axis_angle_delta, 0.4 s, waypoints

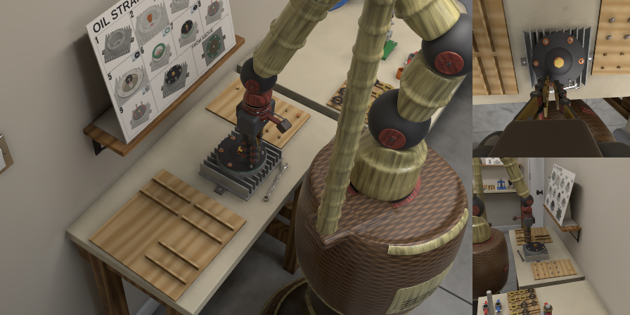R 278 198 100, 1 -1 -100, 45 -89 1, 10. Camera -601 755 1329, 56 -32 -77, -47 -88 3

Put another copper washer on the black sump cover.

position: -0.3 0.5 -0.9; rotation: 0.77 0.63 -0.12 0.7; gripper: 0.8
